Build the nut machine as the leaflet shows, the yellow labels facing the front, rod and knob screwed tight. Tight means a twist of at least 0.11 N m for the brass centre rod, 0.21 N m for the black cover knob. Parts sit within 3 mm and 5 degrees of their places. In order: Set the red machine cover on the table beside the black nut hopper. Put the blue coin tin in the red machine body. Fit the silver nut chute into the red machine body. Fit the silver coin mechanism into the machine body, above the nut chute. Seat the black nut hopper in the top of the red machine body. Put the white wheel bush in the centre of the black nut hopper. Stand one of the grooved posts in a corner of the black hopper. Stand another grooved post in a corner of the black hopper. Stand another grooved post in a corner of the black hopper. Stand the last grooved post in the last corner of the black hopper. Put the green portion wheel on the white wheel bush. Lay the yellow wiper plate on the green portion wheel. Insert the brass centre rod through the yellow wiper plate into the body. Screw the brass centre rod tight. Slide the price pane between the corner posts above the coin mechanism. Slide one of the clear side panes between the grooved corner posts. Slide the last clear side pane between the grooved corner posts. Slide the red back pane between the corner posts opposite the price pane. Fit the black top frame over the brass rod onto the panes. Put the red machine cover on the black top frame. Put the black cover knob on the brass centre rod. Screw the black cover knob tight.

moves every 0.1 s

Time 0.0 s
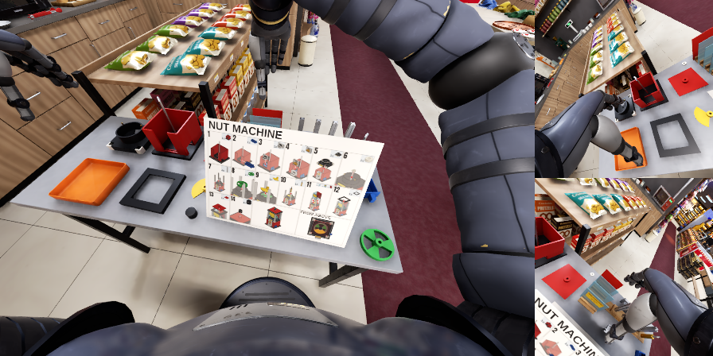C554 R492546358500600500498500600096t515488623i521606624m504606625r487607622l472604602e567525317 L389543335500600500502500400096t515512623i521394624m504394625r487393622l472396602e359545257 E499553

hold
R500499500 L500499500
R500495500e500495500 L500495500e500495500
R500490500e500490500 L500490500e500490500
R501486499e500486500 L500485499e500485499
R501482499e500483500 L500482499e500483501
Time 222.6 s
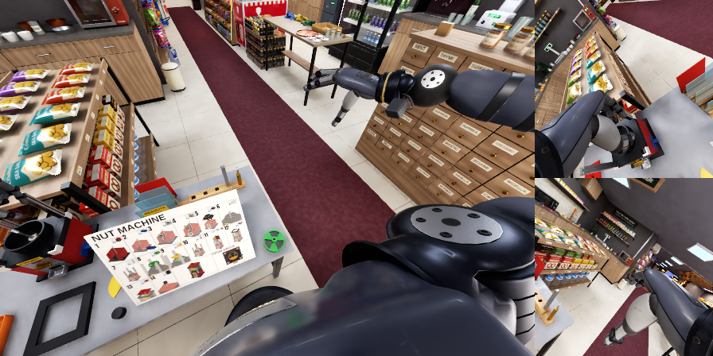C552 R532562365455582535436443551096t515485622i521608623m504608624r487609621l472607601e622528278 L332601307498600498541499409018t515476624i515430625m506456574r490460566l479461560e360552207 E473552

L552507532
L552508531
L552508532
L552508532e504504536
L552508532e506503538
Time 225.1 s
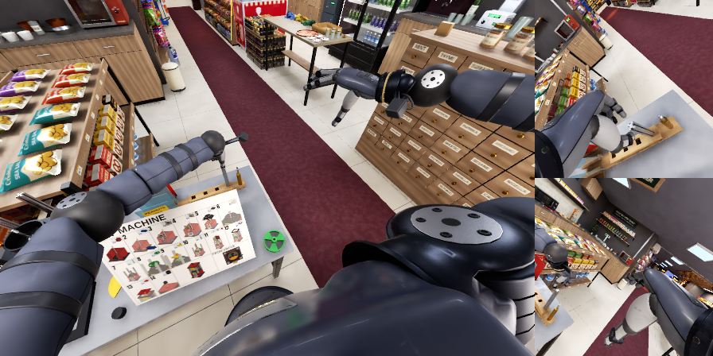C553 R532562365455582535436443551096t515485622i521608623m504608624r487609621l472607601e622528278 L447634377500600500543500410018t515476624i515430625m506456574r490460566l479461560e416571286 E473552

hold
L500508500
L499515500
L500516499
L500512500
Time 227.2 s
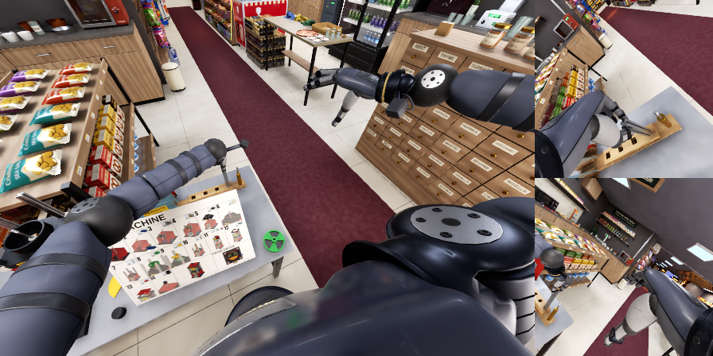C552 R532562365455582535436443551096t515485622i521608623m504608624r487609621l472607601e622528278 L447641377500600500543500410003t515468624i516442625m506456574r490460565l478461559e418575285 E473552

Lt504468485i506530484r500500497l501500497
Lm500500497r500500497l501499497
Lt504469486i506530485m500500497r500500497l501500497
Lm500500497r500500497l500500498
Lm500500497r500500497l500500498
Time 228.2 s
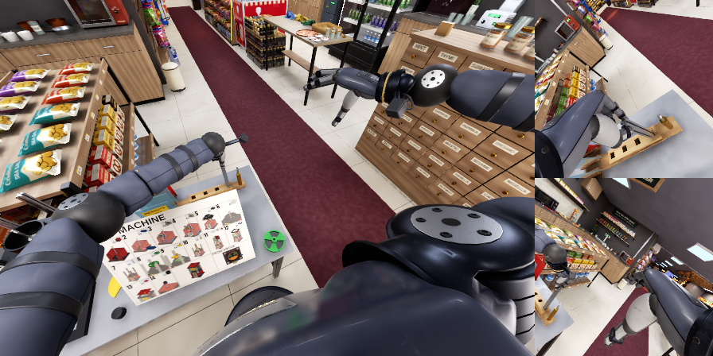C553 R532562365455582535436443551096t515485622i521608623m504608624r487609621l472607601e622528278 L447633377500600500543500410002t515466624i516442625m507456565r490459557l478459552e416572286 E473552

L500457500499500501500m500500497r500499499l500499499e492477503
L500449500498500501500e494475503
L497444499497500501500e494470503
L492444495497501501500m500499500r499499499e490470501
L481452489496501501500e481475494
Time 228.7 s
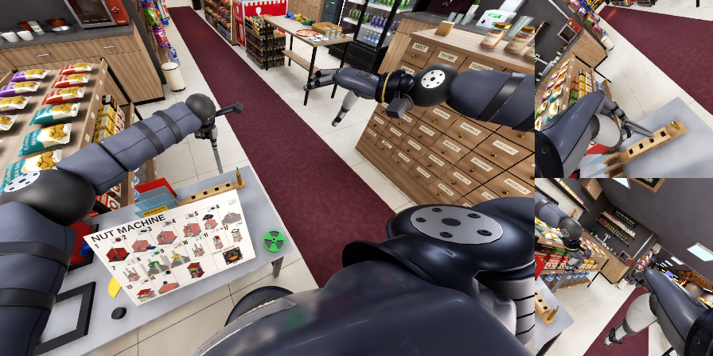C553 R532563365455582535436443551096t515485622i521608623m504608624r487609621l472607601e621528278 L444605375498600496542497409002t515466624i516442625m507455563r490458556l478458551e411558287 E473552

L466464480496500501500e468480486
L455475474496500501500
L449484471496500501500
L448490471495501501500
L449493471495501502500e464494471
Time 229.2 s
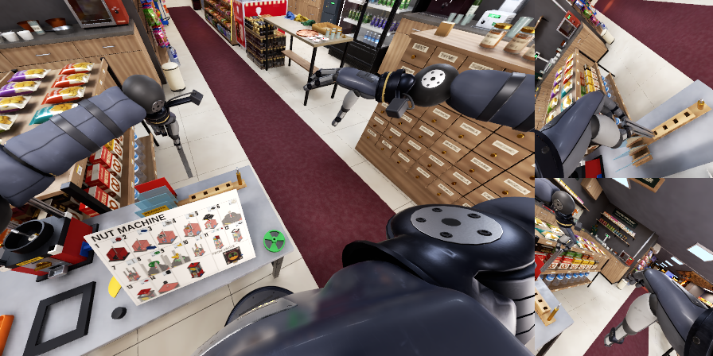C552 R532562365455582535436443551096t515485622i521608623m504608624r487609621l472607601e622528278 L419594361496599489541492409002t515466624i516442625m507455563r490458556l478458551e391551276 E473552

L450495470495500502500e467495470
L450495470495500502500e469495468
L449496470495500501500e472495468
L449496471495500501500
L449496471495501502500
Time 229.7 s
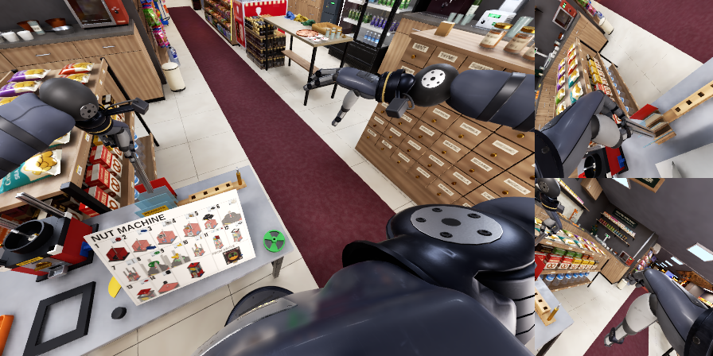C552 R532562365455582535436443551096t515485622i521608623m504608624r487609621l472607601e622528278 L391592344493598481541485410002t515466624i516442625m507455563r490458556l478458551e375549258 E473552

L449495470496501502500
L449495470496500502500
L450496470495500501500e485497470
L450496471495501501500e489496471
L449496471496501502500e489496471
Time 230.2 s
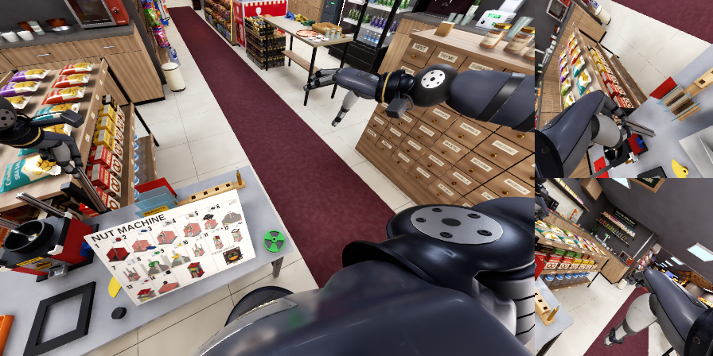C552 R532562365455582535436443551096t515485622i521608623m504608624r487609621l472607601e622528278 L363589327490596473541479411002t515466624i516442625m507455563r490458556l478458551e366547241 E473552

L449496471496500502500e491498472
L449495471496500502500e493498475
L449498470496500502500e494499477
L449499470497500502500e496498478
L454507473497500501500
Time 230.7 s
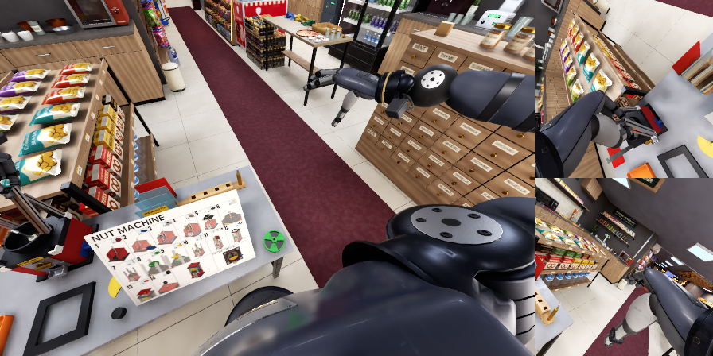C552 R532562365455582535436443551096t515485622i521608623m504608624r487609621l472607601e622528278 L335588311487593467541475412002t515466624i516442625m507455563r490458556l478458551e362546228 E473552

L463518478498500501500
L476528486
L489535494499500501500
L498533499
L501526501
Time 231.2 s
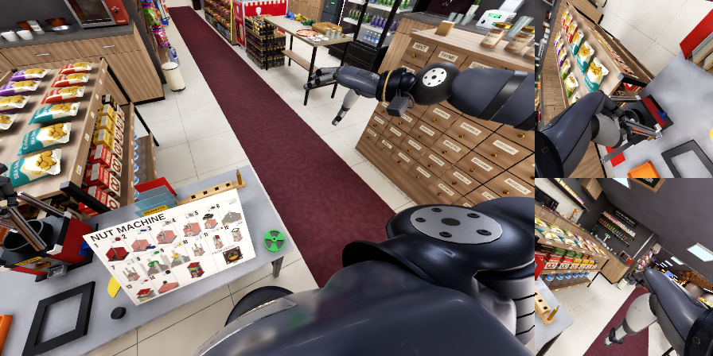C553 R532562365455582535436443551096t515485622i521608623m504608624r487609621l472607601e622528278 L326604305486593465541473413002t515466624i516442625m507455563r490458556l478458551e361551224 E473552

L501516500
L501507500
hold
hold
hold
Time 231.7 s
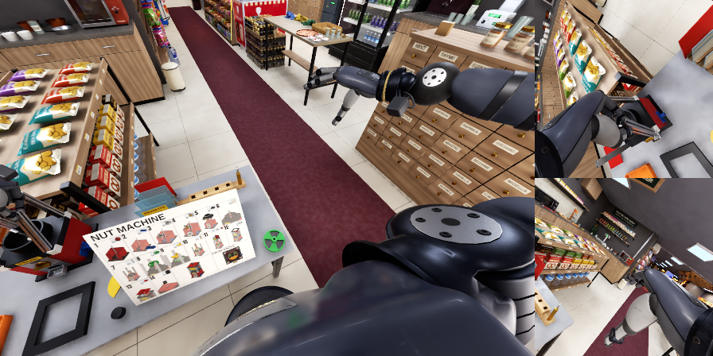C552 R532562365455582535436443551096t515485622i521608623m504608624r487609621l472607601e622528278 L326607305486593465541474413002t515466624i516442625m507455563r490458556l478458551e361553224 E473552

L500500500501498503500
L499500501501497505500
hold
L501500501500499501500
L501502500
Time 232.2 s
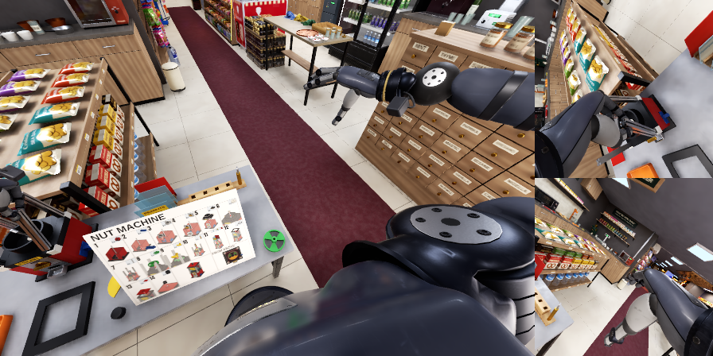C552 R532562365455582535436443551096t515485622i521608623m504608624r487609621l472607601e622528278 L326607306483592466545476414002t515466624i516442625m507455563r490458556l478458551e361553223 E473552

L500505500
L499505499
L500504500
hold
L501500501
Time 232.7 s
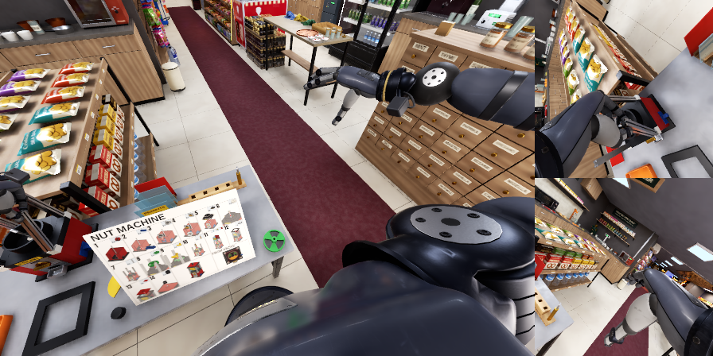C552 R532562365455582535436443551096t515485622i521608623m504608624r487609621l472607601e622528278 L326609306483592465545476414002t515466624i516442625m507455563r490458556l478458551e361554223 E473552

L502500503
L502500505
L502500506
L502500504
L500499498503500499500
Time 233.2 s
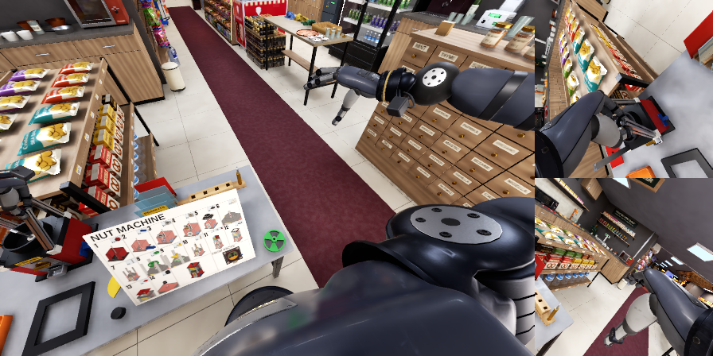C553 R532562365455582535436443551096t515485622i521608623m504608624r487609621l472607601e622528278 L327609308483592466545477414002t515466624i516442625m507455563r490458556l478458551e362554225 E473552

L497497492506500498500
L494496487509500496500e497497475
L493496484511500495500e498497468
L493497482512500495500t505470487i506530484r500499500
L493498482512500495500
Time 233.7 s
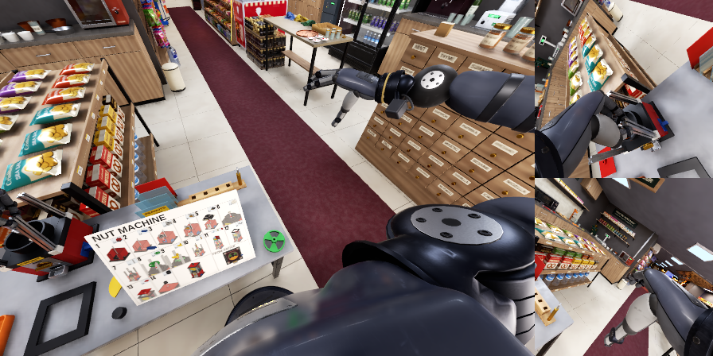C552 R532563365455582535436443551096t515485622i521608623m504608624r487609621l472607601e622528278 L324609301490598484544490411002t516466624i516442625m507455563r490457556l478458551e360555212 E473552

L493499482512500495500
L494500483511500495500
L495500487509500496500
L496501491506500498500
L498502495
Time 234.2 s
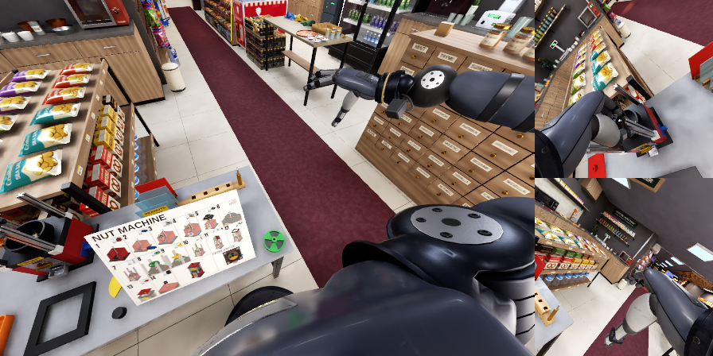C552 R532563365455582535436443551096t515485622i521608623m504608624r487609621l472607601e622528278 L321609295496600500544502410003t516466624i516442625m507455563r490457556l478458551e361554199 E473552

L499503498
L500502500
hold
hold
L500505499
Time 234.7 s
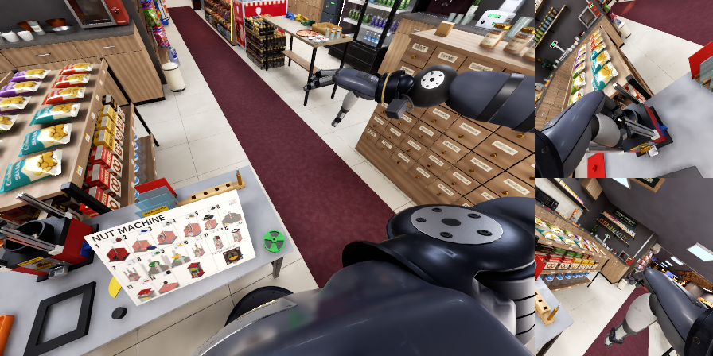C552 R532563365455582535436443551096t515485622i521608623m504608624r487609621l472607601e622528278 L321610294496600500544502410003t516466624i516443625m507455563r490457556l478458551e361555198 E473552

L500510499
L500508499
hold
hold
L500500500t502484495i502516494
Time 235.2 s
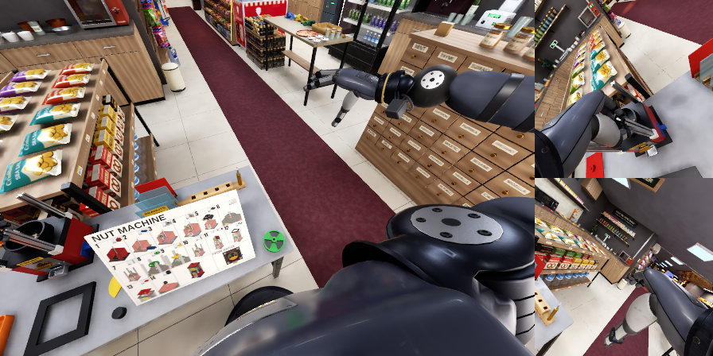C552 R532563365455582535436443551096t515485622i521608623m504608624r487609621l472607601e622528278 L321613294496600500544502410003t516466624i516442625m507455563r490457556l478458551e361555198 E473552

L500499500t501500500i500501500
Lt500501500i500499500
Lt500502500i500497500
Lt500503499i500497499
Lt500506500i500493500m500500502r500501502l500501501
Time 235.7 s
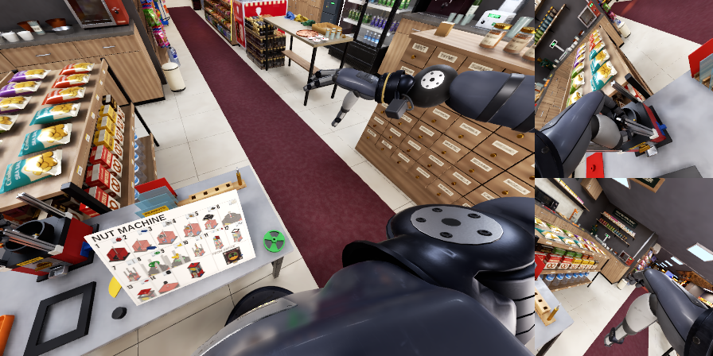C552 R532563365455582535436443551096t515485622i521608623m504608624r487609621l472607601e622528278 L321612294496600500544502410008t515470624i516439625m507455563r490457556l478458551e361555198 E473552

Lt500504500m500502506r500502504l500501504
Li499496500m500501504r500501503l500501503
L500499500m500502505r500501506l501501505
L500492500m500502504
L500484500r500501505l501501504
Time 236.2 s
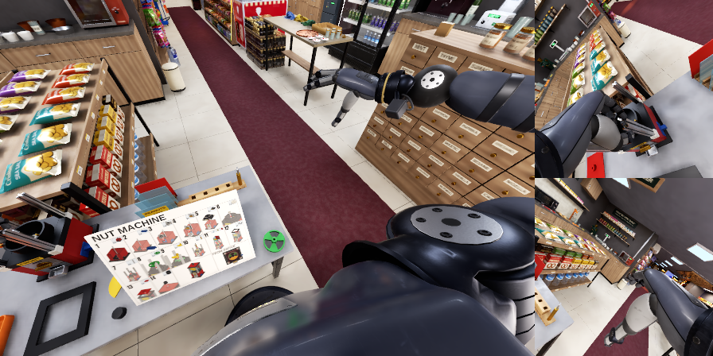C552 R532563365455582535436443551096t515485622i521608623m504608624r487609621l472607601e622528278 L321610294496600500544502410013t515474624i515433625m507458571r490459564l479460557e361555198 E473552

L500482500m499500502r500500502
L501485500m499499502r500500502
L501491500l500500501
Lm500499502
hold
hold
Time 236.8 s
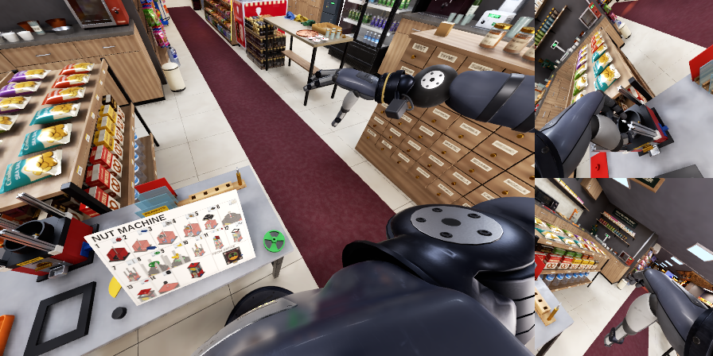C552 R532563365455582535436443551096t515485622i521608623m504608624r487609621l472607601e622528278 L321605294496600500544502410014t515474624i515433625m506457573r490460566l478461560e361554197 E473552

Li500498501m500499502
Lt500509502i500489502m499499510
Lt499522502i504476502m498486535
Lt500531500i507468499m498456548
Lt500529497i505477497m499442537
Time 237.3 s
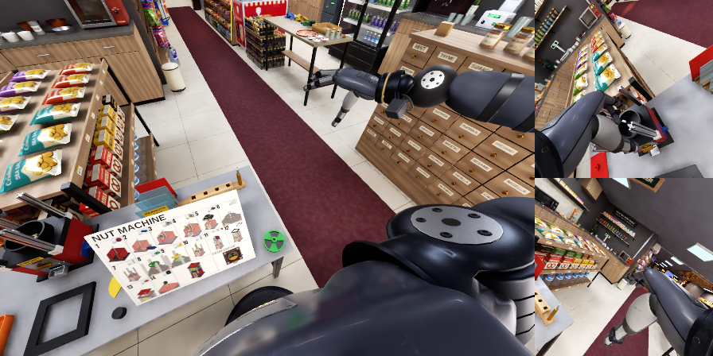C552 R532563365455582535436443551096t515485622i521608623m504608624r487609621l472607601e622528278 L321605294496600500544502410068t515500626i520403627m504430620r490460566l478461560e361554198 E473552

Li505486497m502453515
Lm502476501
hold
hold
L511500501t500492501i500509501m500509500
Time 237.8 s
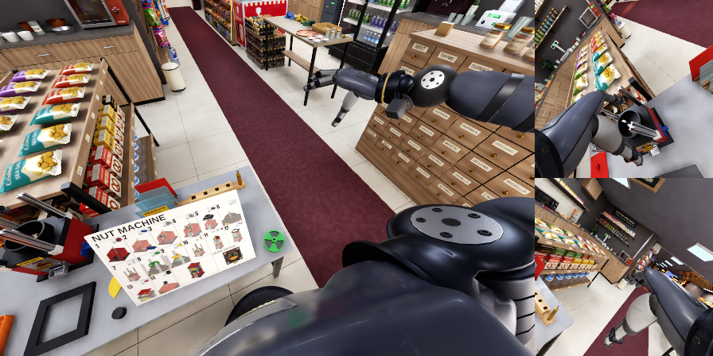C552 R532563365455582535436443551096t515485622i521608623m504608624r487609621l472607601e622528278 L322605294496600500544502410096t515512623i523395625m506395625r490460566l478461560e361554198 E473552

L524500503t500489501i500512501m500512500
L536500503500501500500t500486501i500512500m500512500
L546500504500502499500t500488500i500510499m501512500
L554500505500503499500t500488500i500511500m501512500
L558500506500503500500t500487500i500512500m500512500
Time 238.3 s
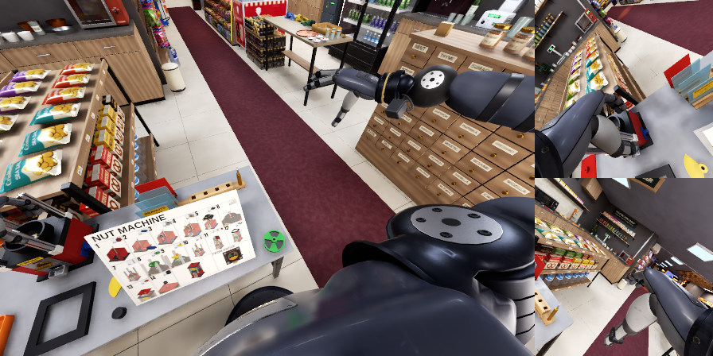C552 R532563365455582535436443551096t515485622i521608623m504608624r487609621l472607601e622528278 L345605297497600501541502409060t515491624i523416625m507415625r490460566l478461560e362553194 E473552

L559500506500503500500t500488500i500512500m500512500
L560500506499504499500t500494500i500506500m500507500e498500509
L561500505499504499500t501493499i500503499m500504499r500500499l501500499e498501514
L561499506500504499500t500499500i500503500m500503500r500501500l501500500e497501517
L560500506500505499500t500497500r500501500e497504521
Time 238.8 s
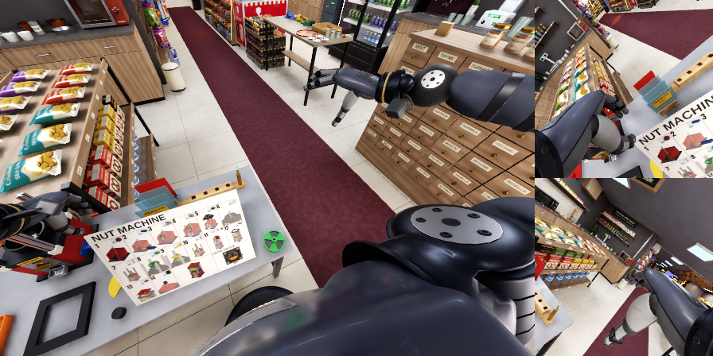C552 R532562365455582535436443551096t515485622i521608623m504608624r487609621l472607601e622528278 L379604300497600501534502406040t515481624i523426625m506426625r490460566l479461559e361553199 E473552

L560500506500505499500t500490499i500505500m500505499r500500499l500500499e498508528
L560501506499505499500t500498500i500501500m500501500r500499500l499500500e498507534
L560501506499505500500l500500501
L560500506500505500500r500500501l500500501
L561499506500505499500
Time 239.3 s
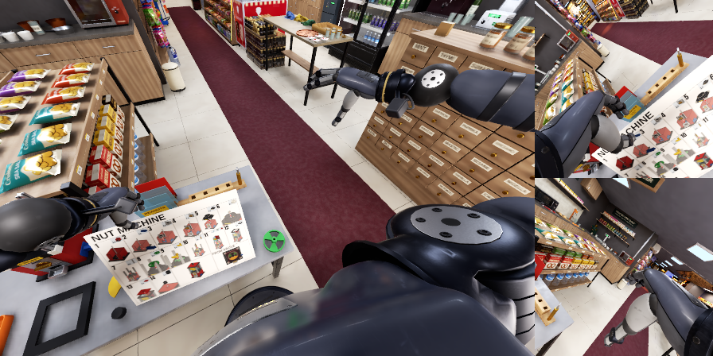C552 R532562365455582535436443551096t515485622i521608623m504608624r487609621l472607601e622528278 L412604303498600501525501403036t515478624i523428625m506427625r490460566l478461560e361558219 E473552

L561500506500505499500t500501500
L560500506500505500500e517509559
L560500506499505500500e523507561
L560500506499505499500e530507560
L560500506500505499500e535508557
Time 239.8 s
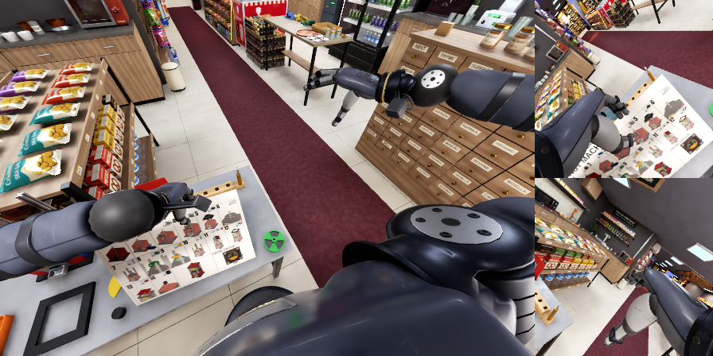C553 R532562365455582535436443551096t515485622i521608623m504608624r487609621l472607601e622528278 L445605307499600500516500401036t515479624i523428625m506427625r490460566l478461560e372563251 E473552

L560500506500505500500e541507555
L560501505500505500500e546507551
L560504505500504499500e549507545
L560508505500504499500
L559512506500505500500
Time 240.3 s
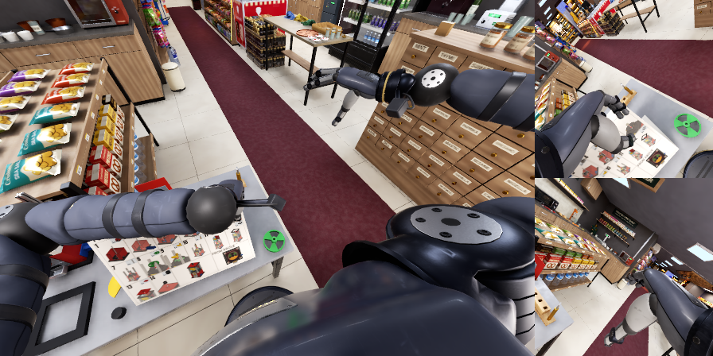C553 R532562365455582535436443551096t515485622i521608623m504608624r487609621l472607601e622528278 L478607310499600500508500400036t515479624i523428625m506427625r490460566l478461560e397567278 E473552

L556519505500505500500
L551528504500505499500
L539539504500504499500e533531502
L527549503501504499500e523551486
L514557501501504499500e512564471
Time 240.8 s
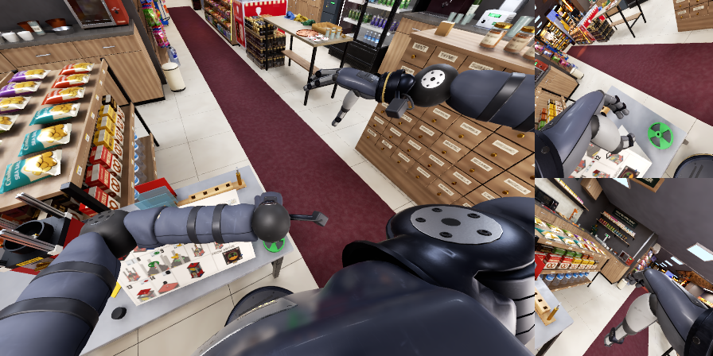C553 R532562365455582535436443551096t515485622i521608623m504608624r487609621l472607601e621528278 L501627312499600500499500400036t515479624i523428625m506427625r490460566l478461560e419583283 E473552

L503561500500504499500e504565460
L498562499500503499500e499551461
L498561499501503499500
L498556499501502500500
L497549500
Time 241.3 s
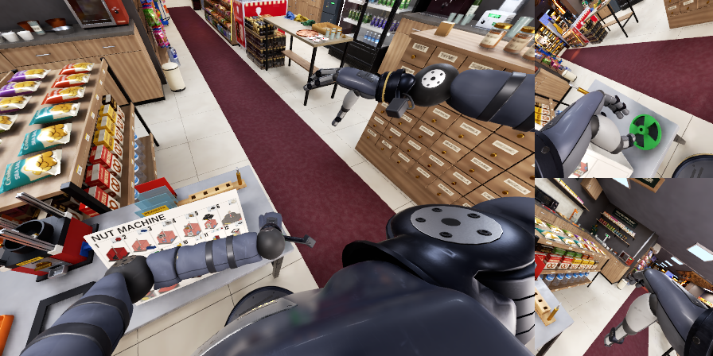C552 R532562365455582535436443551096t515485622i521608623m504608624r487609621l472607601e622528278 L502658312500600500495500400036t515479624i523428625m506427625r490460566l478461560e422606267 E473552

L497537500
L498525499e500505494
L499513499
L499504500500501500500
hold
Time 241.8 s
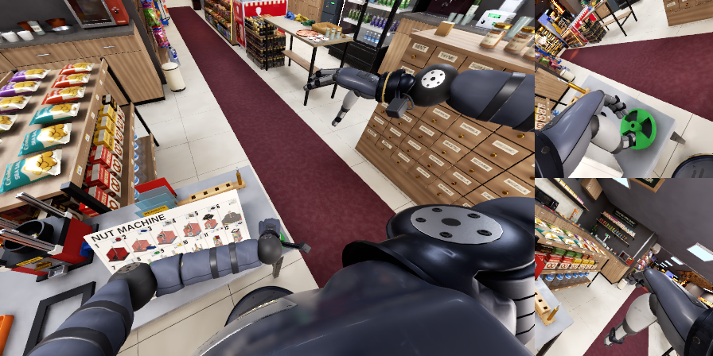C552 R532562365455582535436443551096t515485622i521608623m504608624r487609621l472607601e622528278 L501668312500600500494500400036t515479624i523428625m506427625r490460566l478461560e422609264 E473552

hold
L501506500
L502513500500499500500
L501513499
L500509500
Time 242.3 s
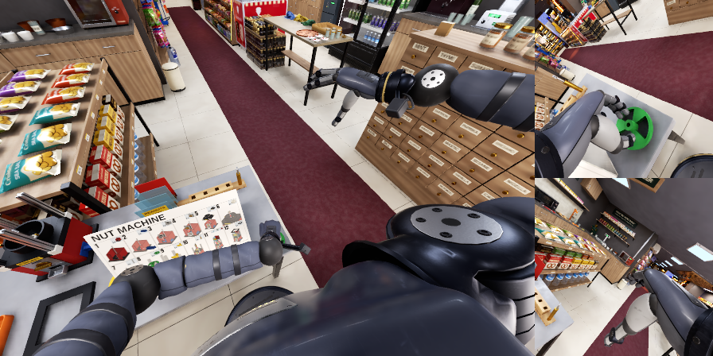C552 R532562365455582535436443551096t515485622i521608623m504608624r487609621l472607601e622528278 L501672312500600499495499400036t515479624i523428625m506427625r490460566l478461560e424610262 E473552

L500507500
L500505500
hold
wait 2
Lt500495500i500504500m500505500
hold
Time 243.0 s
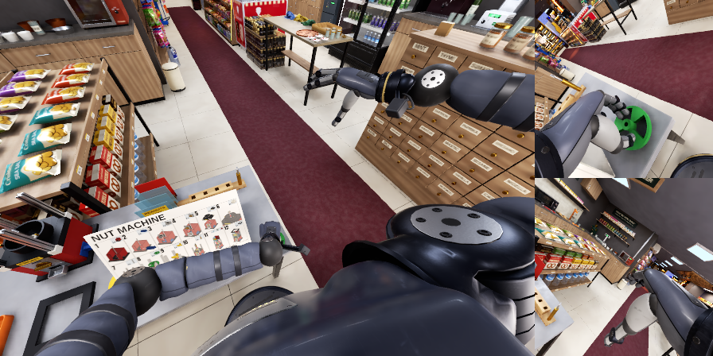C552 R532562365455582535436443551096t515485622i521608623m504608624r487609621l472607601e622528278 L502674312500600500495500400035t515478624i523428625m506428625r490460566l478461560e424611262 E473552

Li500504500m500505500
Lt500496500i500504500m500505500
Li500504500m500505500
Lt500496500i500504500m500505500
Lt500496500i500505500m500505500
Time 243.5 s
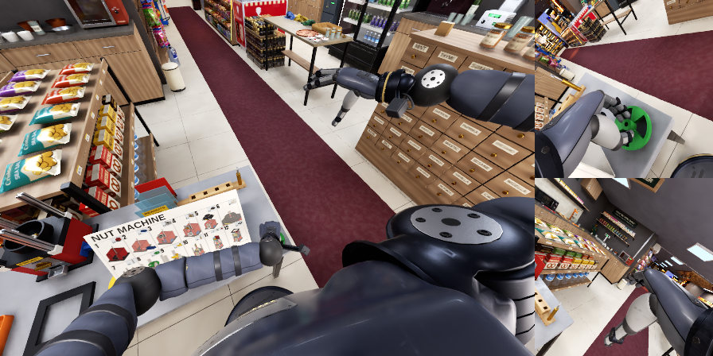C552 R532562365455582535436443551096t515485622i521608623m504608624r487609621l472607601e622528278 L501674312500600500495500400020t515472624i523435625m506437625r490460566l478461560e424611262 E473552

Lt500496500i500505500m500505500
Lt500501500i500505500m500501500
Li500505500
Lt500494499i500501500m500503499r500500499
Lt501488497i500502499m500505498r500500497l501500497
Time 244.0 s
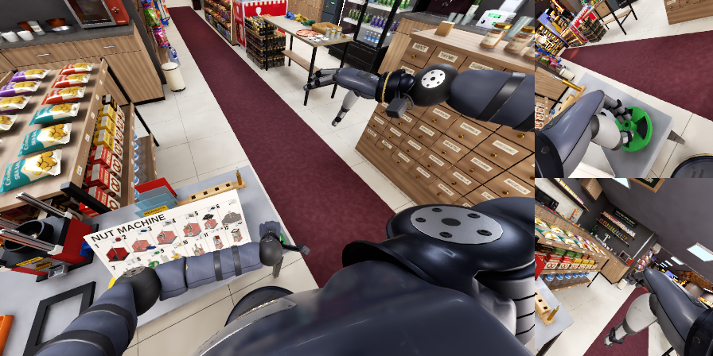C552 R532562365455582535436443551096t515485622i521608623m504608624r487609621l472607601e622528278 L501674312500600500495500400016t515472625i524441626m506440625r490460566l478461560e424611262 E473552

Lt501490498i500500499m500504499
Li499503498m499504498r500500497
Lt501491498m499505498r500500497l501500497
Li499504499r500500497
Lr500500497
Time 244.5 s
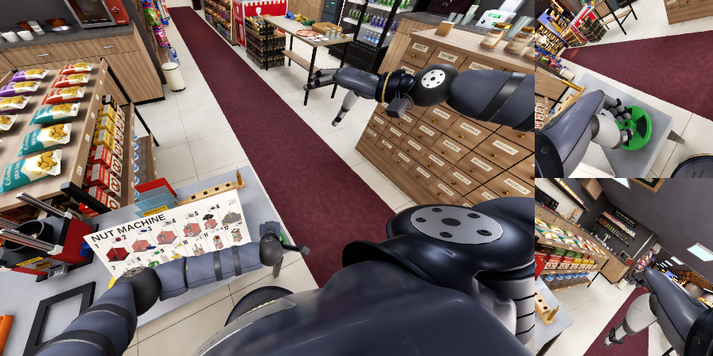C553 R532562365455582535436443551096t515485622i521608623m504608624r487609621l472607601e622528278 L501674312500600500495500400014t516469624i523439625m506440625r490460561l479461555e424611262 E473552

Lt500492498r500500497l500500498
hold
L500494500r500499498l500499498
L500483499
L500470500e493491508
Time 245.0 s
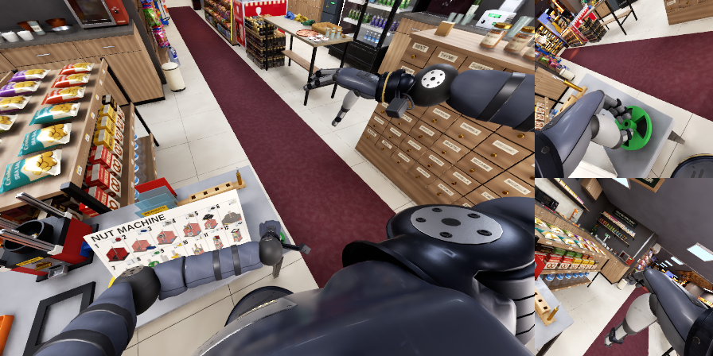C553 R532562365455582535436443551096t515485622i521608623m504608624r487609621l472607601e622528278 L502671312500600500495500400014t515469624i523439625m506440625r490460558l479460553e424610262 E473552

L500459500r499499498l500499499e493487512
L500449500500499500500e495486513
L500444500500498500500t500490497i499505498m500505498r500499499l500499499e497485515
L500441500500498500500t500489497m500506498r500498499l500499499e502489513
L500439500500497500500t501488496i499506498m500506497
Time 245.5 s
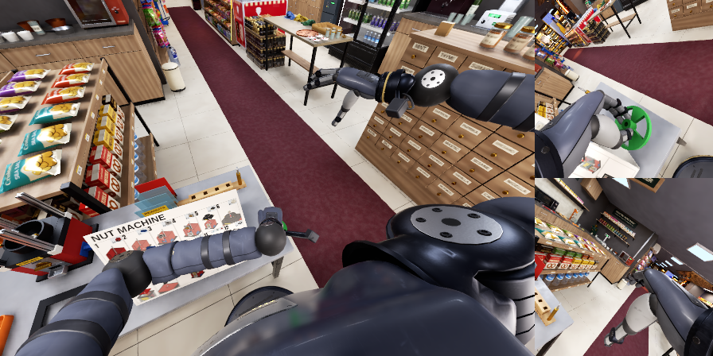C553 R532562365455582535436443551096t515485622i521608623m504608624r487609621l472607601e622528278 L501643312500600500497500400014t515469624i523440625m506440625r490458556l478459551e421603269 E473552

L498439500500497500500e506481518
L494440500500497500500e498461529
L485443499499497501500e486445533
L474447499499497501500e475441525
L462455499499497500500e462442512
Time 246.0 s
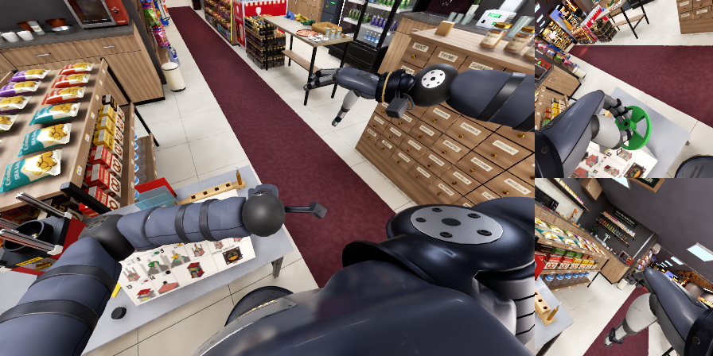C553 R532562365455582535436443551096t515485622i521608623m504608624r487609621l472607601e621528278 L495612312500600500503500400013t515468624i523440625m506440625r490457556l478458551e416582282 E473552

L452463498500497500500e452437501
L446471497500496500500e447445488
L443478497499496500500e446469474
L441485497499496500500e448486464
L440490497499496500500t501491497i499505498m500505498e450492457
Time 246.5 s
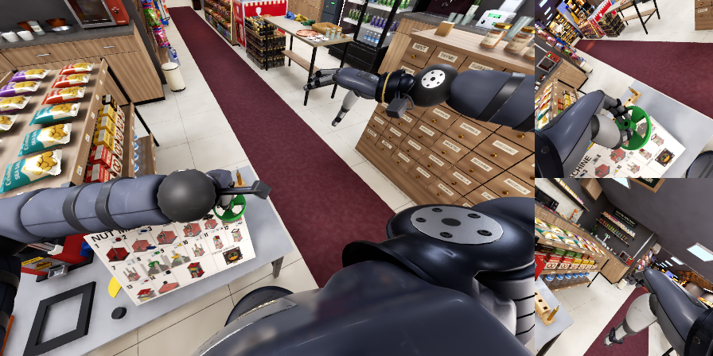C552 R532562365455582535436443551096t515485622i521608623m504608624r487609621l472607601e622528278 L466597310500600500509500400013t515468624i523440625m506440625r490457556l478458551e389560273 E473552

L440493497500496500500t501493499i499504499m500504499e454494452
L440495497500497500500t501492498e458495447
L440497497499497500500m500505498e464502444
L439497497500496501500
L439497497500496501500t501490497i499505498
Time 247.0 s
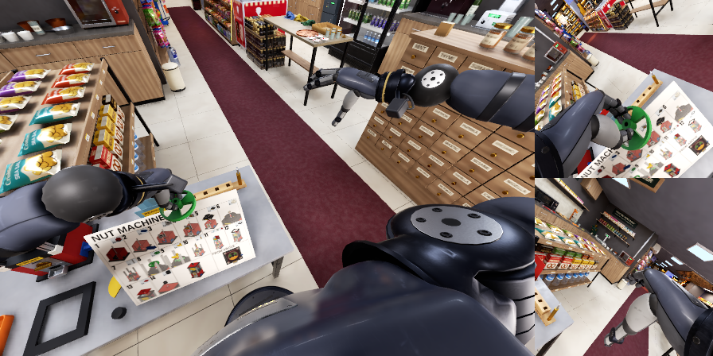C552 R532562365455582535436443551096t515485622i521608623m504608624r487609621l472607601e622528278 L433595309500600500516500401014t515469624i523439625m506440625r490457556l478458551e367559243 E473552

L440496497500496500500t501489497i499506498m500506498
L440497497500496500500t501488497
L440497497500496500500
L440497497500496500500m500506497
L440497497500496501500
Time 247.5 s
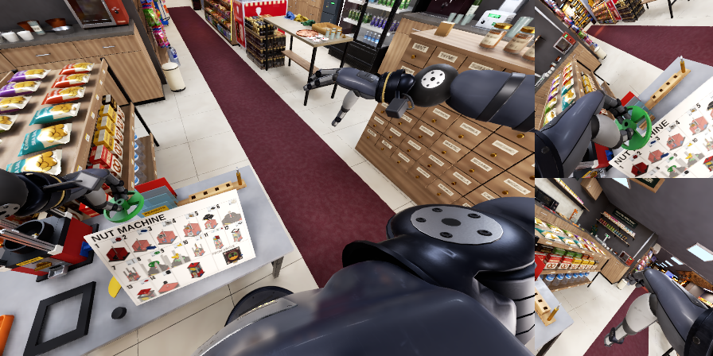C552 R532562365455582535436443551096t515485622i521608623m504608624r487609621l472607601e622528278 L399593307500600500523500403013t515468624i523440625m506440625r490457556l478458551e361556216 E473552

L440497498500496501500
L440497497500496500500e500492474
L440497497501497500500e501493479
L440496497501497500500e501495484
L440497497500496500500
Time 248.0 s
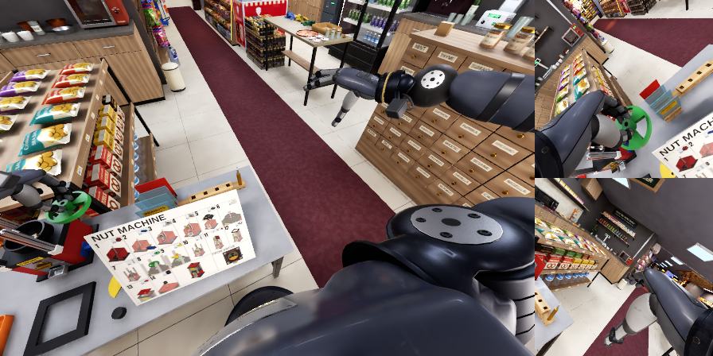C552 R532562365455582535436443551096t515485622i521608623m504608624r487609621l472607601e622528278 L366591305500600500530500404013t515469624i523440625m506440625r490457556l478458551e361553203 E473552

L439497497500496501500
L440497497500497501500
L440497497500497500500
L440498498500497500500
L440499498500497501500
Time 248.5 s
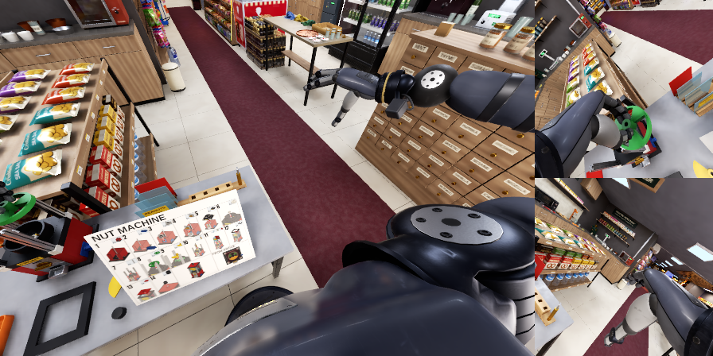C552 R532562365455582535436443551096t515485622i521608623m504608624r487609621l472607601e622528278 L333590304501600499535499406013t515469624i523440625m506440625r490457556l478458551e360554205 E473552

L440499497501497501500
L441501497501497501500e499498524
L448509498500498501500
L460520499
L476531499500499501500
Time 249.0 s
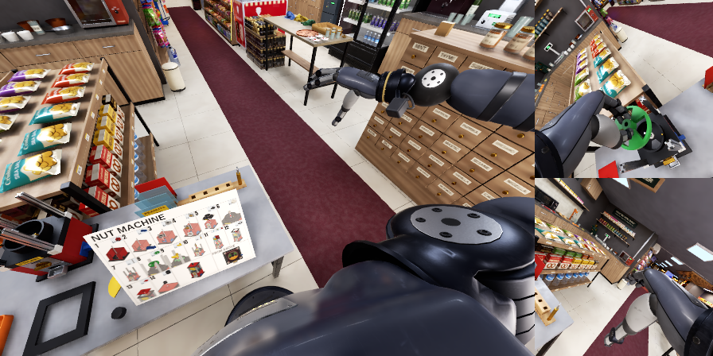C552 R532562365455582535436443551096t515485622i521608623m504608624r487609621l472607601e622528278 L303594302501600500539500408013t515469624i523440625m506440625r490457556l478458551e361554218 E473552

L490537500
L498539500
L501538500
L501534500
L501527500
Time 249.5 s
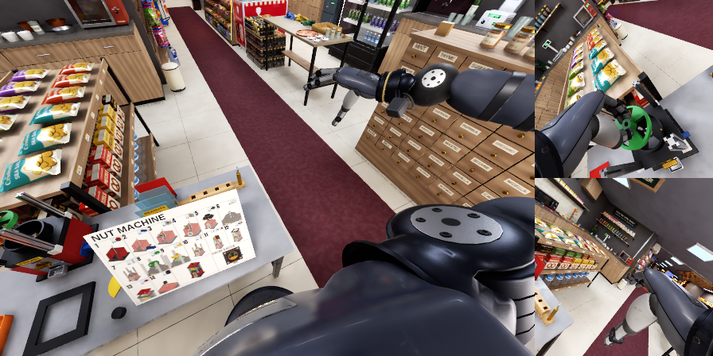C552 R532562365455582535436443551096t515485622i521608623m504608624r487609621l472607601e622528278 L301614302500600500540500408013t515469624i523440625m506440625r490457556l478458551e362562221 E473552

L501517500
L500507500
hold
hold
hold
hold
